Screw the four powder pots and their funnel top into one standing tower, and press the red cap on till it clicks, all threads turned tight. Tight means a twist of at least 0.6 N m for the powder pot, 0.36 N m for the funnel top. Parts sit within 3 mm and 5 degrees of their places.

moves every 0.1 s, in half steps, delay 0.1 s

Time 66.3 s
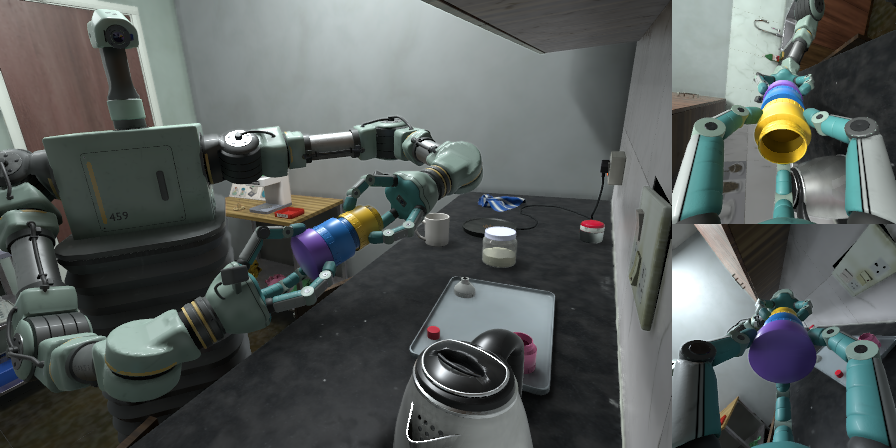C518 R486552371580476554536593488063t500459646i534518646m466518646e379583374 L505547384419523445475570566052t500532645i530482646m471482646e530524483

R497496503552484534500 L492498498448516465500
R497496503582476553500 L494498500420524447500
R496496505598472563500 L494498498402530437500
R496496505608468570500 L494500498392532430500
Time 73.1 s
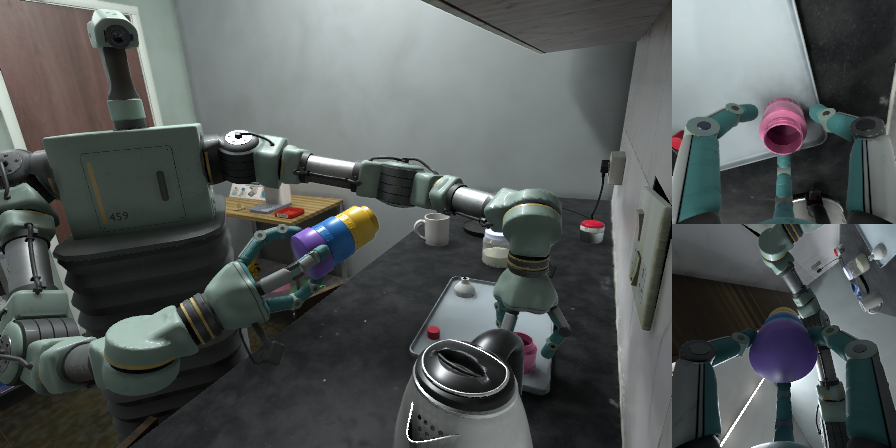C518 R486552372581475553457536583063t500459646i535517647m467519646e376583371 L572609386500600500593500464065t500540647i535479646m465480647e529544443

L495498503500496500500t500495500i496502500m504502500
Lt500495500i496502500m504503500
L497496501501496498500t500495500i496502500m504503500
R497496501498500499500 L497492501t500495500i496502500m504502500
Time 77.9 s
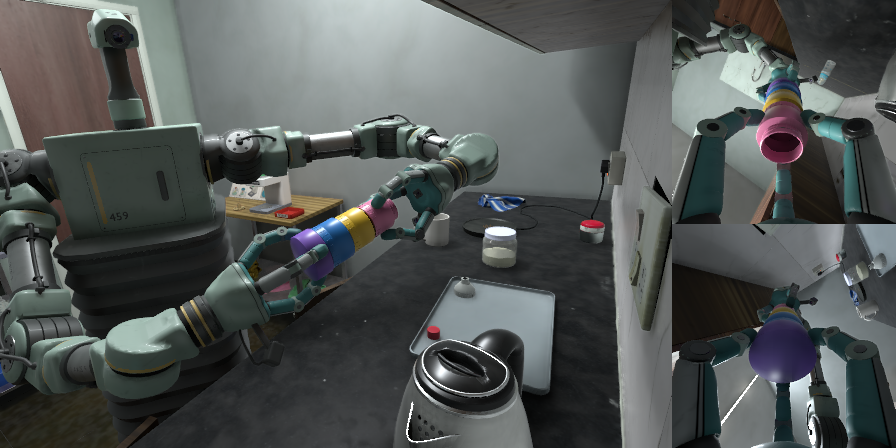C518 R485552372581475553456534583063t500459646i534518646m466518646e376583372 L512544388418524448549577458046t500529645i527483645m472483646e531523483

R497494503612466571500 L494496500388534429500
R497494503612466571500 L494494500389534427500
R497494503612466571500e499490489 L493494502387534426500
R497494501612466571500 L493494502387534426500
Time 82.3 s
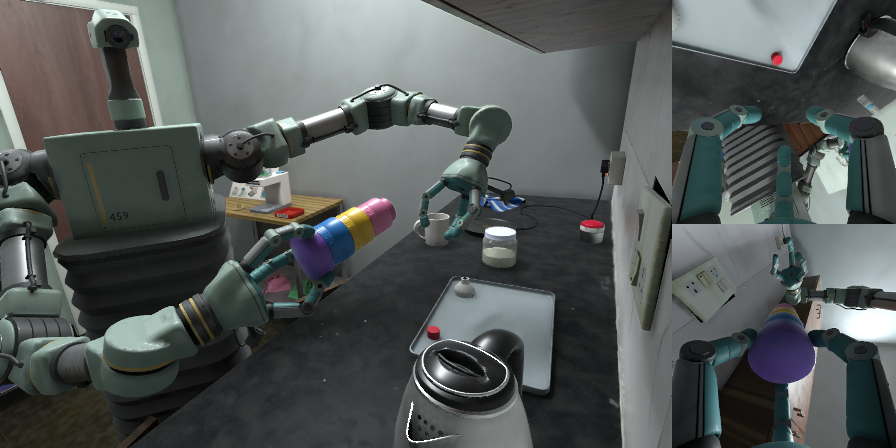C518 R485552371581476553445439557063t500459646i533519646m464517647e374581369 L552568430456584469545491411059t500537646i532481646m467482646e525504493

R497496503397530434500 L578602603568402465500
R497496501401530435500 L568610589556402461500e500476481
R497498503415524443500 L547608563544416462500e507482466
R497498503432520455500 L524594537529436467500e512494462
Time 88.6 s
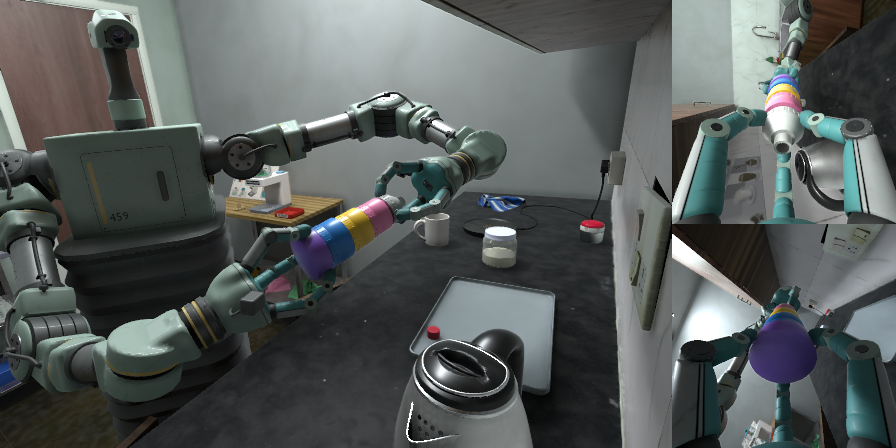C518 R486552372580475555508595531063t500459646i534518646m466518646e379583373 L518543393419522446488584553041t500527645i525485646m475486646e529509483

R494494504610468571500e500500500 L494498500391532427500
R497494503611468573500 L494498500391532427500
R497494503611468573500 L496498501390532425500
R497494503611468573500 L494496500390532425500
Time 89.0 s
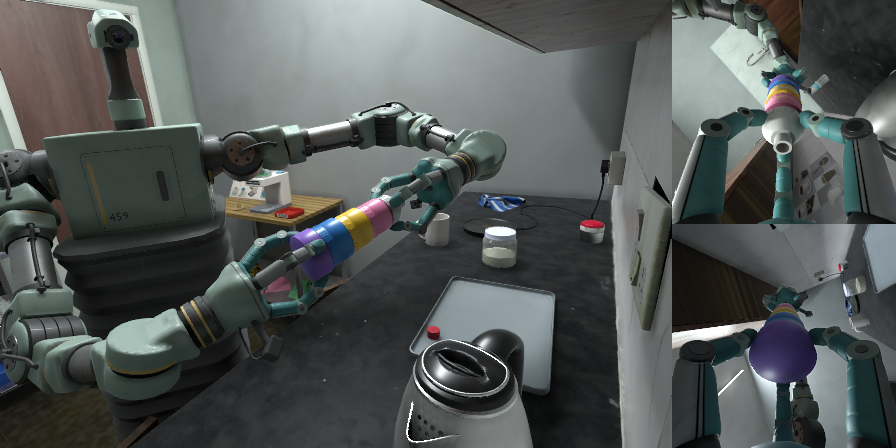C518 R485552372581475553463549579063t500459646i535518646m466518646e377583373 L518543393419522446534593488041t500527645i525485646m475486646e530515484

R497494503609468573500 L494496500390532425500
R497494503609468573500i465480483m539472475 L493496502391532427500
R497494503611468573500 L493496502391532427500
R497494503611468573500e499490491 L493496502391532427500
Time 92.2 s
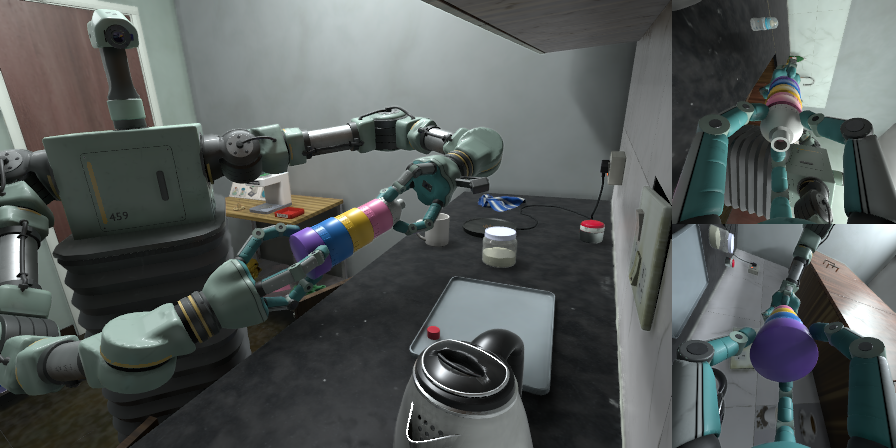C518 R485552371582478553494405470070t500455646i540517646m466521646e372578365 L517542392419524446510415448042t500527644i536496645m490478642e530518485

R473500485t500486500i511511500m486508500 L542492539521494492500t499472486i451513471m524525480
R457502476t500484500i512512501m486507501 L571500567550488480500i447509471m518529482
R447506470t500490500i508508500 L588512587577478470500i446508471m517531482
R440506466t500499500i502503500 L597522598592468462500i446508470m518531481
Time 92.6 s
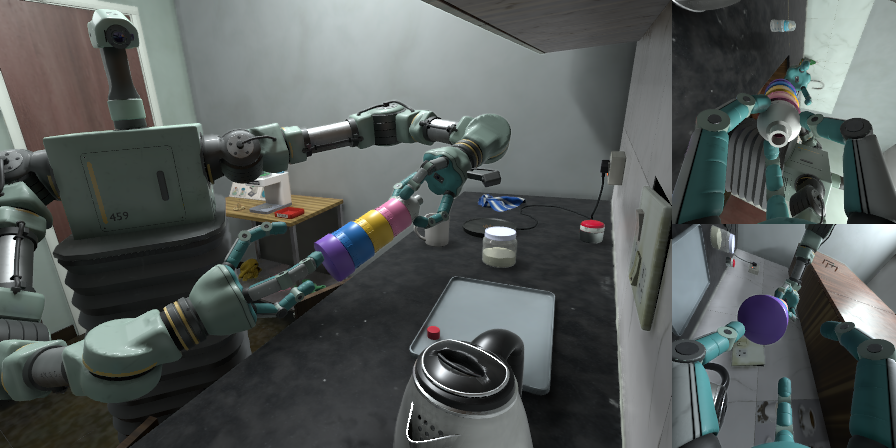C518 R481552368582478553494405469098t500440646i550528647m453528647e369578364 L526543400424539448507426434042t500526644i537496646m491478642e529515487

R443506467 L597530603593458458500
R454504475 L597532603588452455500i449513467m526529477
R469502484 L595538602583446451500i454517469m533526474e479420502
Rt500501500 L594544599576442447500i459520472m539523471e477428501
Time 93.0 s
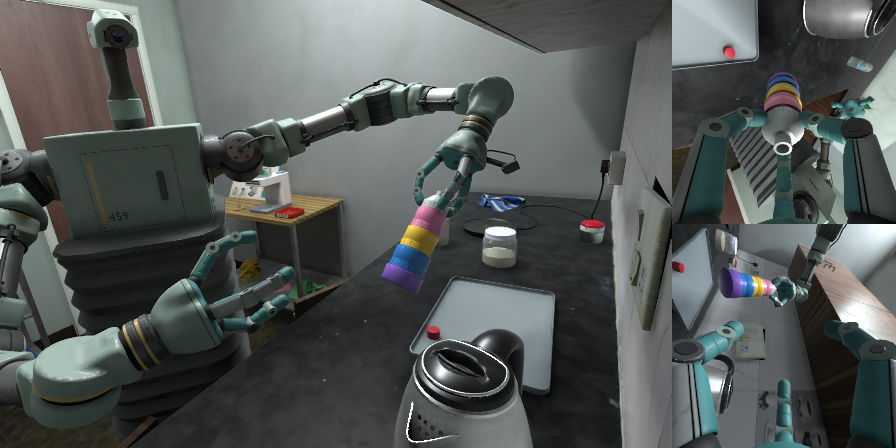C518 R471554362582478553494405469100t500441646i550529646m451529647e360579361 L547551420455584469519474405041t500527645i521483644m471489647e524498490

L584562592569438442500i466523475m545519469e481444500
R497498501 L567586574559440441500i468525476m546516470e488468498
L543600549544448449500
L519592525525468468500m546518468
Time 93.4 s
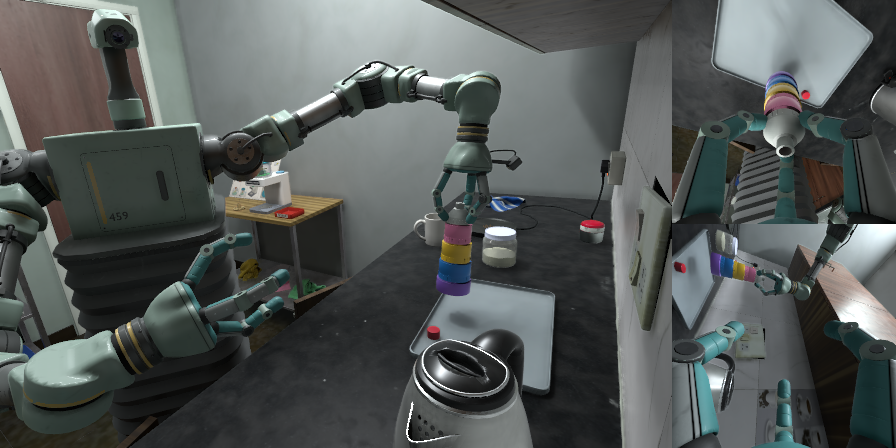C518 R471554362582478553494405469099t500442646i550529646m451529647e360579361 L561564434490599493545498411041t500527645i522484644m472487647e521491491

L505568510i464523473
L499540504501496496500
L497520503501498498500i461521472m541521471
R495496503 L495508503
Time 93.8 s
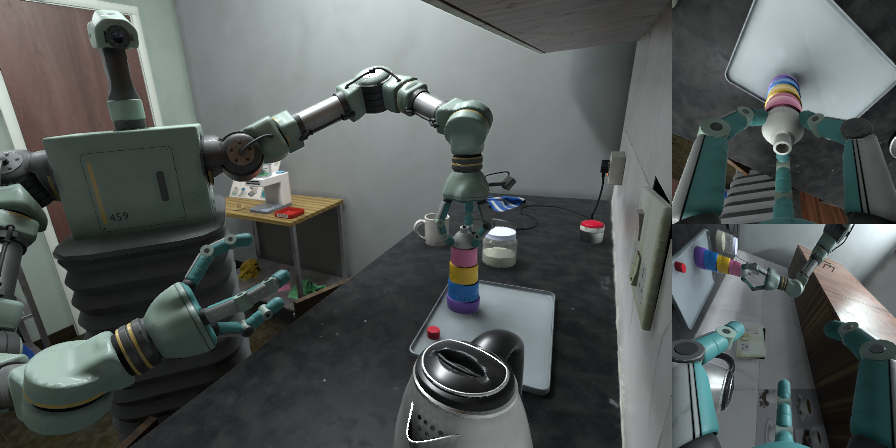C518 R471554362582478553494405469099t500442646i550529646m451529647e360579361 L563576436500600499554500416041t500527645i526486645m476485646e523494490

hold
hold
hold
hold
hold
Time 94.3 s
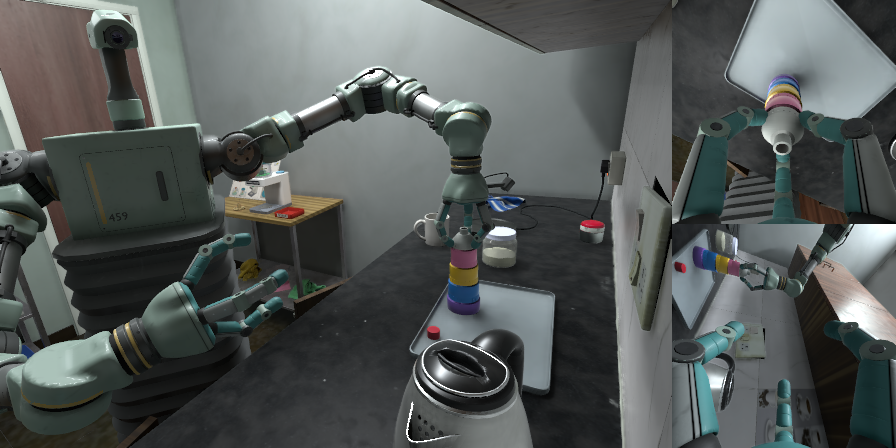C518 R471554362582478553494405469099t500442646i550529646m451529647e360579361 L563576436501600500554499416041t500527645i525486645m476485646e523494490

L495502503
L497496501499500497500i460519472m540522471
hold
hold
hold
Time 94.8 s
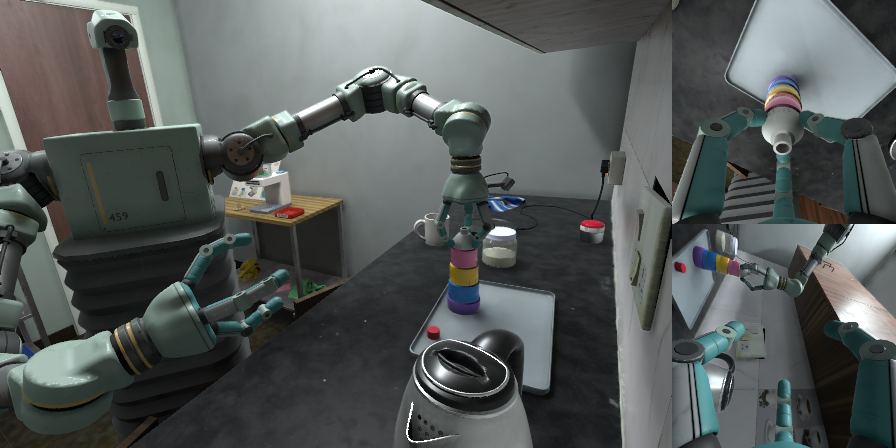C518 R471554362582478553494405469099t500442646i550529646m451529647e360579361 L563576436502600499555499416041t500527645i525485645m475485646e523494491

L497496501499500497500
hold
hold
hold
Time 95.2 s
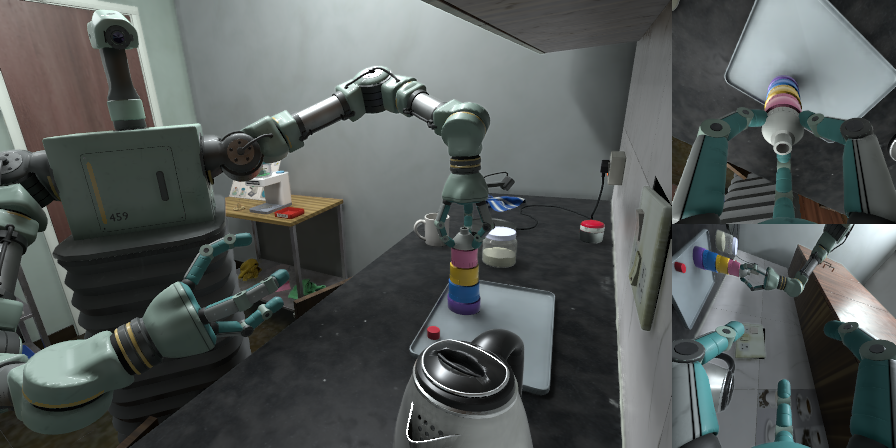C518 R471554362582478553494405469099t500442646i550529646m451529647e360579361 L563576436502600499554498416041t500527645i525485645m475485646e522494491

L495500503499498502500t500477489i466517479m535518478
L495502503502498507500t500491497i485507495m515507495
L495502503502496507500t500501500i500500501m500500501
L496500501t500502500i501499500m498499500
L495498503t500503500i502498500m498499500
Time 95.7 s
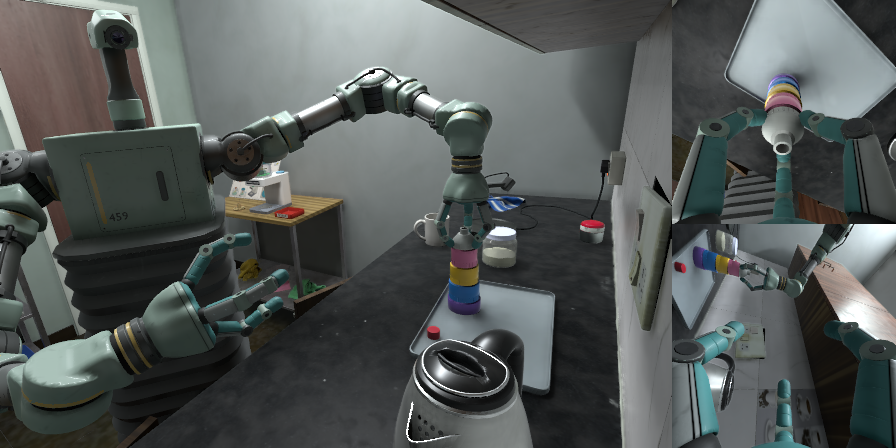C518 R471554362582478553494405469099t500442646i550529646m451529647e360579361 L563576436499600500556500417044t500529645i527485646m474485647e523494490

L495490503t500503500i502498500m497498500
L495470503500498500500t500506501i504497500m495497500
L494446498500496500500t500499502i498501501m503502500
L480420483500486500500t500498501
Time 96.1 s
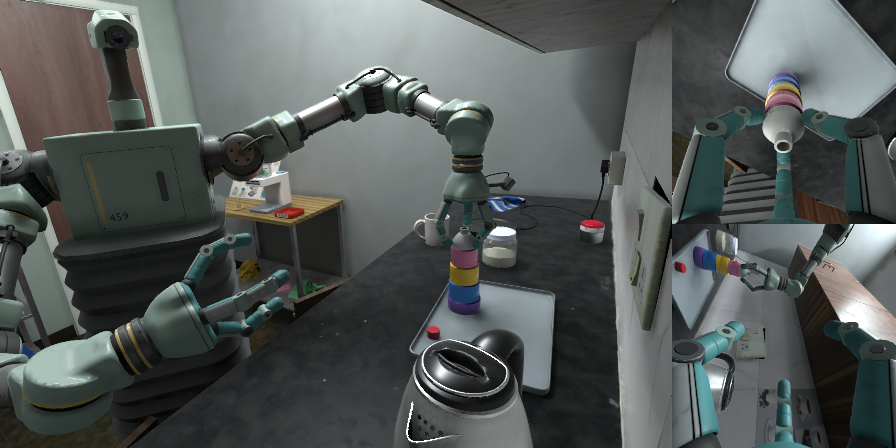C518 R471554362582478553494405469099t500442646i550529646m451529647e360579361 L563575436499600500556501417050t500533645i529483646m471483647e523494490

L458408459500474500500i492505500m504503500
L428428424500466500500t500495500i496503500m504503500
L404466400502464501500t500495500i496503500m504502500
L398518394502464501500t500495500
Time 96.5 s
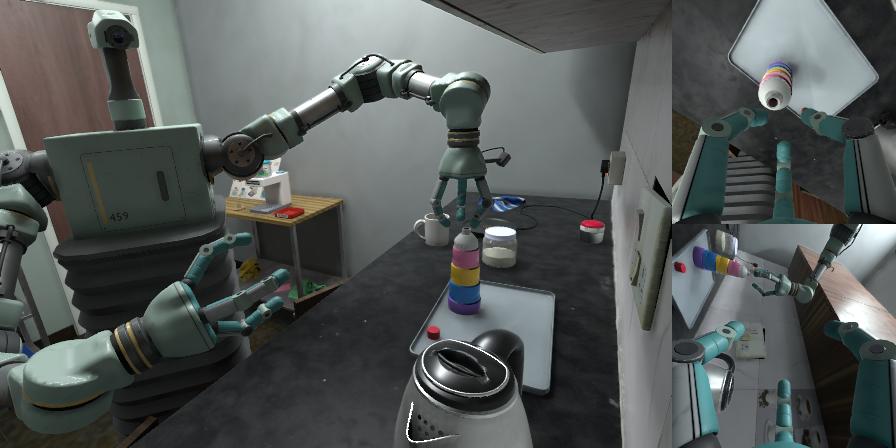C518 R471554362582478553494405469099t500442646i550529646m451529647e360579361 L557561429499600500567500425042t500530647i524486646m475485647e520486488

L407558403500464500500t500489496i484509494m515509494
L435604435499466502500t500499500i498501500m501501500
L462638467497470501500i502499501e541592465
L483658493e539608477
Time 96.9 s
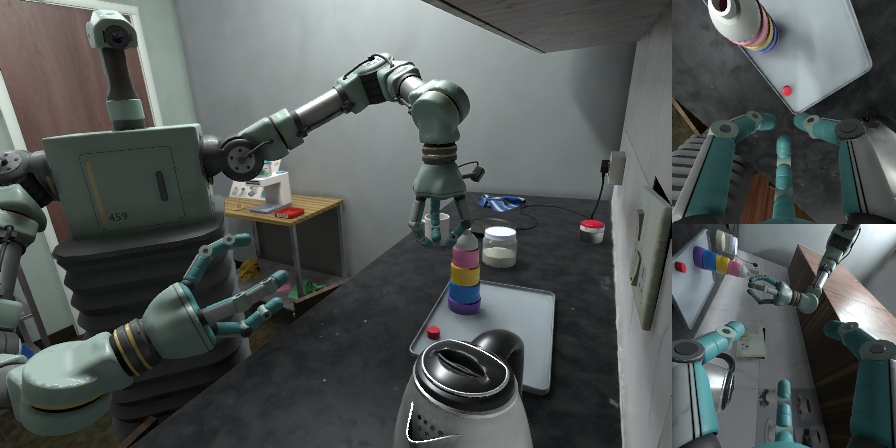C518 R471554361582478553494405469099t500442646i550529646m451529647e360579361 L541569412499600501581502441021t500521645i515492644m484491644e525490477

L493656502498490499500
L494626504
L494590504
L494548504
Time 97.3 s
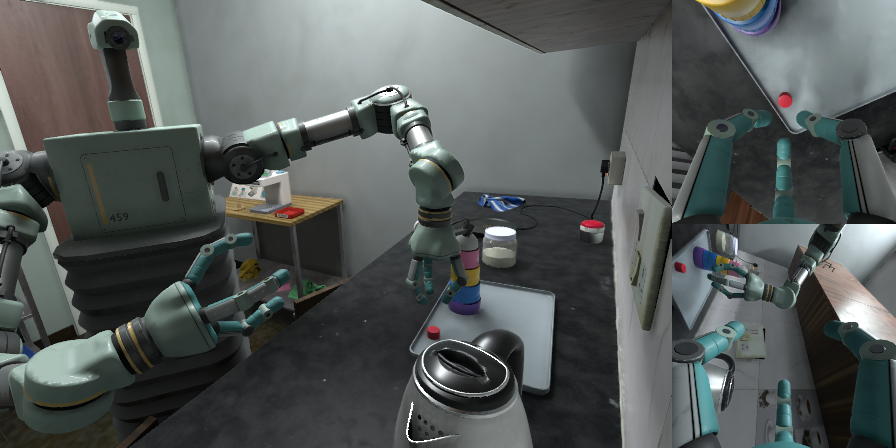C518 R471554362582478553494405469099t500442646i550529646m451529647e360579361 L539598411498600501586502449034t500525646i522488647m479488646e531509473

hold
hold
hold
hold
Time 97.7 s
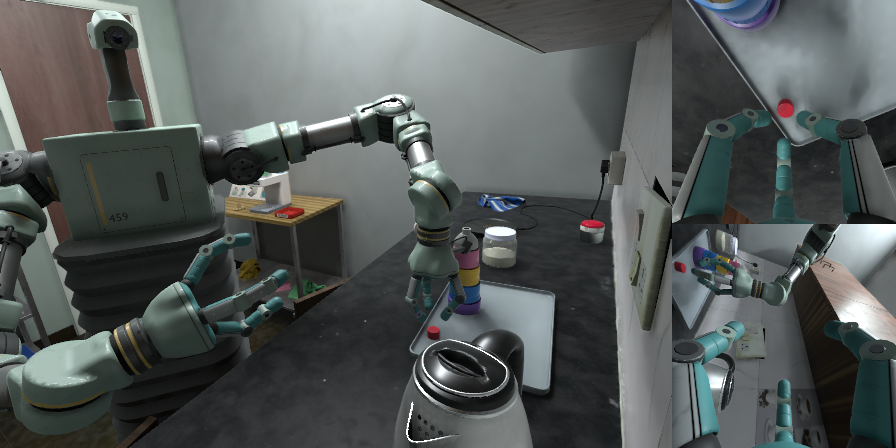C518 R471554362582478553494405469099t500442646i550529646m451529647e360579361 L539603411499600501586502449034t500525646i522488647m479488646e531511473

hold
hold
L499494502
hold
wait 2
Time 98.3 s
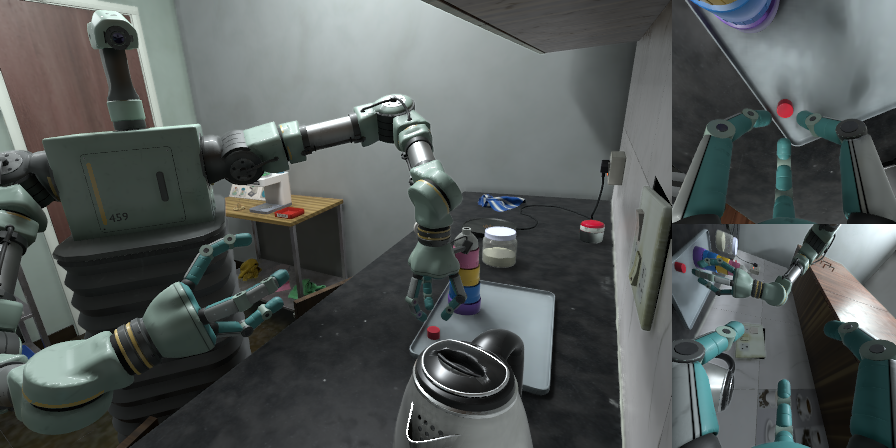C518 R471554362582478553494405469099t500442646i550529646m451529647e360579361 L539602410499600501586502449034t500525646i522488647m479488646e531511473

L499504504
L501516504
L501536504499500497500
L499550504
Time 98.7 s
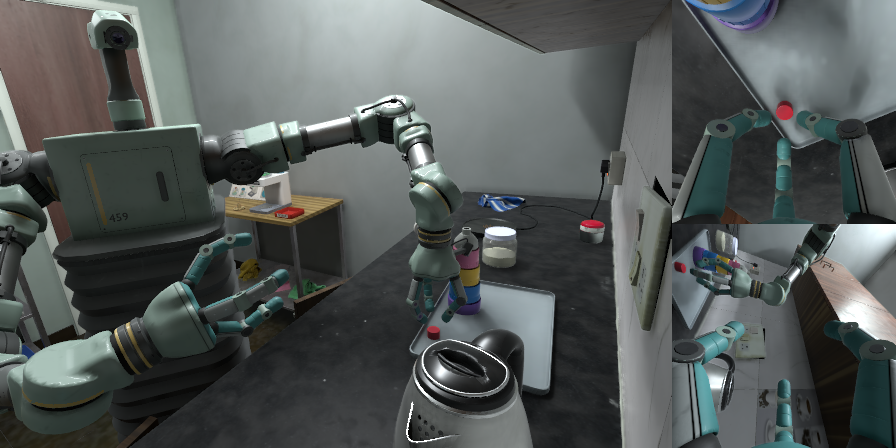C518 R471554362582478553494405469099t500442646i550529646m451529647e360579361 L540605411499600501586502449034t500525646i522488647m479488646e531511472

L497548503
L497536503t500496500i496502500m503502500
Lt500495500i495503500m504502500
L497504503498498499500t500495500i495503500m504502500
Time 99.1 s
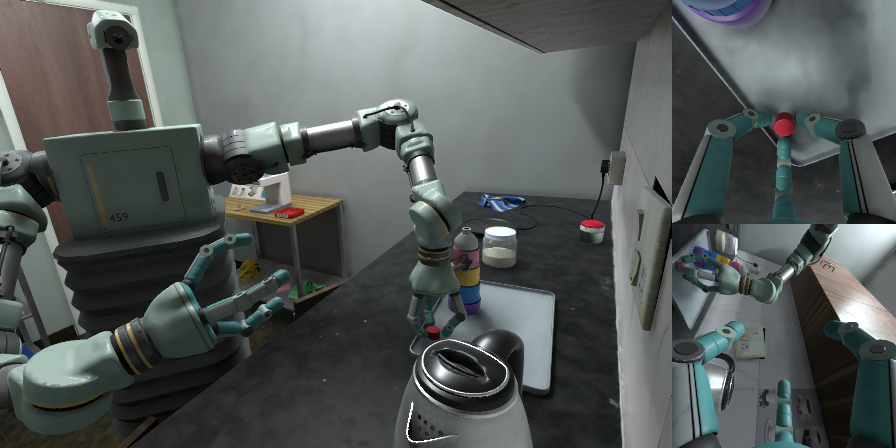C518 R471554362582478553494405469099t500442646i550529646m451529647e360579361 L540613411500600501586501449031t500523647i521488647m480488646e532514469

Lt500495500i495503500m504502500
L497496503500496500500t500495500i495503500m504502500
L499496504500496500500t500497500i497501499m504502500
L499492504t500494497i491505495m508505496
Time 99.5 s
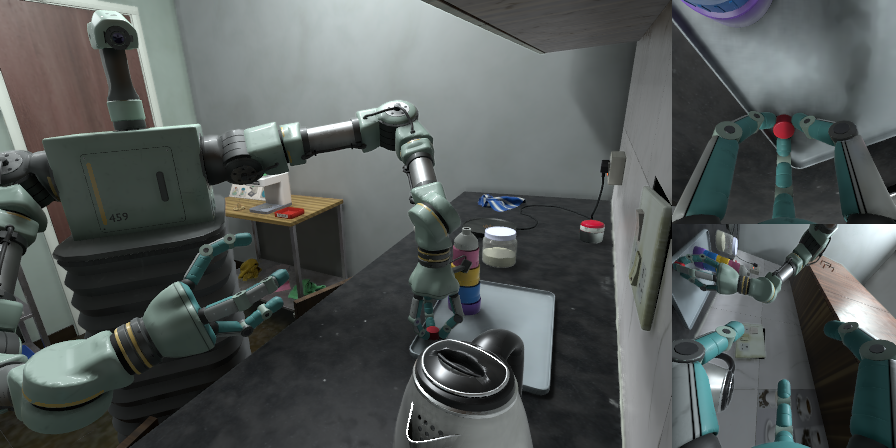C518 R471554362582478553494405469099t500442646i550529646m451529647e360579361 L540613411500600500587500450022t500519647i516491648m483490647e532515469

L499474504t500481489i475514483m524514484
L497448503t500470481i464521469m535521470e498496520
L497416501t500470480i464521468m535521469e496494532
L495396503t500477486i470517477m529517478e493480534
